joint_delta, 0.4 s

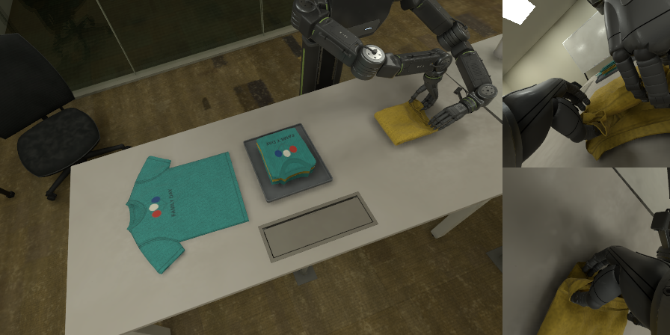R joints 75 -19 -100 67 69 -78 15, 393 186 40, -2 -56 -83, 30 79 -54, 39, tips 13 14 105, 18 65 105, 4 66 106, -12 65 103, -24 65 93. L joints 38 43 -47 66 134 -69 -88, 517 179 40, -3 -61 -79, -21 78 -59, 37, tips 12 -13 104, 17 -65 105, 4 -62 105, -11 -65 102, -24 -65 93. Torso joints 668. Base. Camera 1070 -685 997, -55 9 -83, 31 95 -10

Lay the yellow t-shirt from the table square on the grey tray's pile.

R500505510511489521510502t500499500i500502500m500500500r501501499l501503499 L504508506490504482498504t500501500i500498501m500496501r500499500l501497499 B500500500
